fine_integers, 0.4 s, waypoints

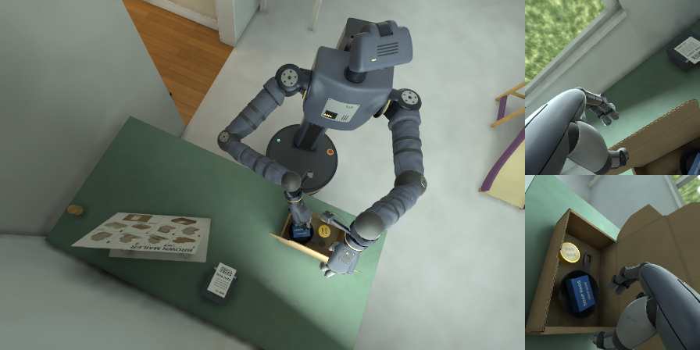R 553 -63 930, 22 -9 -97, 59 81 6, 63, tips 15 8 125, 24 86 126, 7 86 125, -10 40 66, -21 39 59. L 685 26 1131, -3 1 -100, -98 20 4, 42, tips 15 -18 124, 24 -76 125, 7 -75 125, -10 -41 66, -21 -40 59. Base. Camera 719 -231 1981, -29 -1 -96, -22 97 5
55296,-6330,92978,9046,27612,-272,6267,1493,800,12466,2394,8565,12565,667,8568,12508,-954,4023,6579,-2107,3856,5909,68528,2625,113097,19772,-24152,-466,4218,1475,-1810,12429,2375,-7551,12531,675,-7504,12496,-1032,-4071,6593,-2125,-3958,5899,0,0,0

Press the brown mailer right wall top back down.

53995,-9255,93259,4046,27612,-404,6265,1499,799,12385,2386,8557,12482,664,8574,12504,-959,4019,6547,-2051,3865,5826,68516,2654,113108,19766,-24159,-441,4236,1487,-1786,12432,2372,-7554,12529,678,-7507,12492,-1034,-4067,6561,-2101,-3961,5847,5,-1,-4
